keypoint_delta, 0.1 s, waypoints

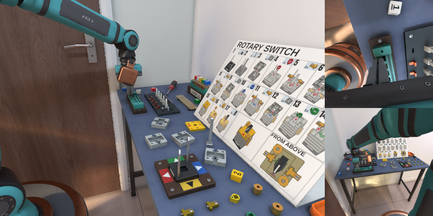R -150 289 845, 0 100 0, 95 0 31, 3. Camera 1119, 0 40 91, 100 0 0

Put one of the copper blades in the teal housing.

R501513500502501502494501499
